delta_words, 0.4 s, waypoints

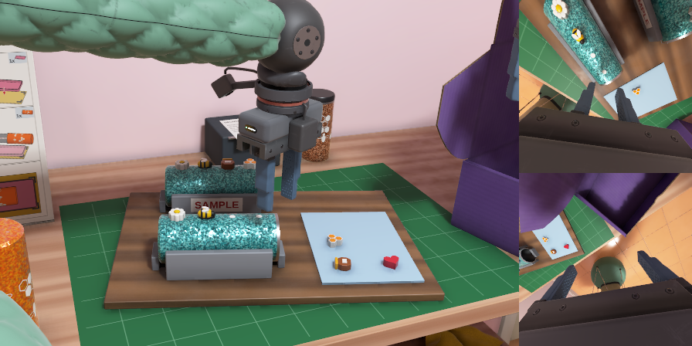R 380 203 696, 0 100 0, 100 0 -1, 110. L 36 353 686, 0 100 0, 67 0 74, 37. Camera 1276, 2 43 90, 100 -4 0

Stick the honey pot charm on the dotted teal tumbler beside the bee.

R up 1 tipaway 0 L right 69 down 24 near 3 cw 38
